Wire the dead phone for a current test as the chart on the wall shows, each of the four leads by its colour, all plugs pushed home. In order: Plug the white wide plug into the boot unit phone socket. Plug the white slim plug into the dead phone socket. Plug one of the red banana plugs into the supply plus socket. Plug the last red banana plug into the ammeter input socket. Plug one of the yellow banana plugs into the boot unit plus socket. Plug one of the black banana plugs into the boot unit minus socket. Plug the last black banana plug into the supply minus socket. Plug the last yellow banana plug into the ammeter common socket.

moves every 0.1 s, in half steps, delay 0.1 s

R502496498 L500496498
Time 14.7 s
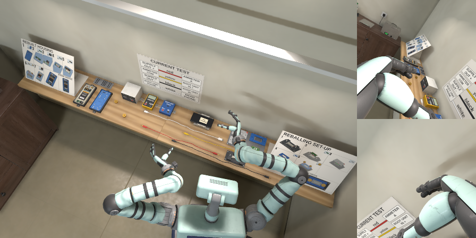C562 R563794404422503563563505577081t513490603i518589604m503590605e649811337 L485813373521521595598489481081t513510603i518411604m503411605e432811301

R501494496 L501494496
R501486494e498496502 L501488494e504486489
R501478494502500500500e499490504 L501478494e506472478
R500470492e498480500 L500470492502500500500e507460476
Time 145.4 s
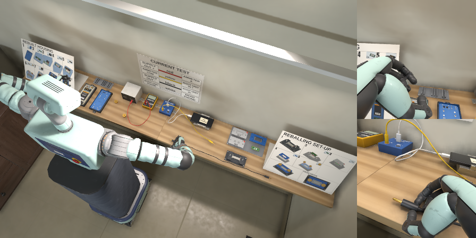C562 R499903419446581524540500592004t515527591i515550592m505537562e510805353 L340836485567572515516506402014t514479591i514442592m505464562e265755437

Rt499498500i500499500
Rt500502499i501497499m500500499
Rt500505497i501495497m500500497
Rt500506497i501494497
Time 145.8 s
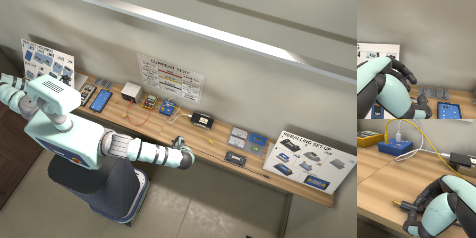C562 R499903419446581524540500592004t515526590i515548592m505537562e510805353 L340836485567572515516506402014t514479591i514442592m505464562e265755437

R498494498i501494497m500500497
R500486498m500500497
R502478500i501495498
R505472497t500503499i500497499m500500497
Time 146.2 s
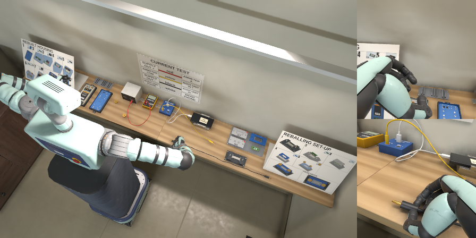C562 R499902418446581523540500592002t515527590i516547591m506537558e511804352 L340836485567572515516506402014t514479591i514442592m505464562e265755437

R509464494t500502500i500498500
R509454494i500497499
R507462496
Rt500504499i501496498
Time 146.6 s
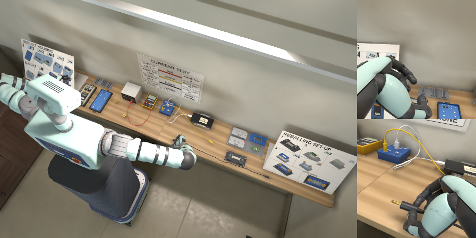C562 R501895418446581524540500592003t515527590i515548592m506537556e513798350 L340836485567572515516506402014t514479591i514442592m505464562e265755437

R500494498t500503498i501497498
Rt500503499
hold
Ri500498499
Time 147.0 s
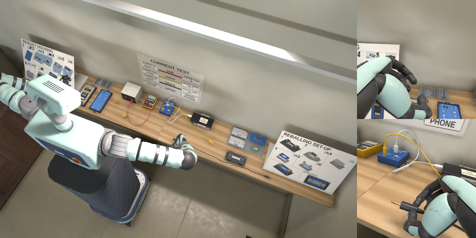C562 R501893418446581524540500592003t515527590i516547591m506537555e513796349 L340836485567572515516506402014t514479591i514442592m505464562e265755437

R487480505499500496500t500504498i500497498
R466454515496500491500m500500499
R457444519496500489500t501506498i501495498
R453454518496498491500t501506498m500501498
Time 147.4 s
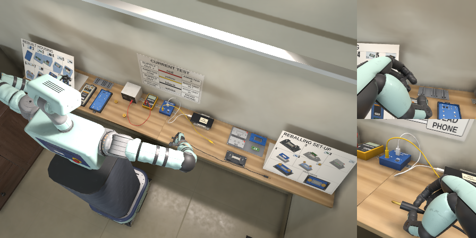C562 R498888419449583522540500592002t514527590i516547591m506537555e513794346 L340836485567573515516506402014t514479591i514442592m505464562e265755437

R456462513496498493500t501507497i501494497
R460464514498498492500t501508496i501492496
R450462523498500490500t501509496m500500499
R433456530496500489500t501507497i501494497
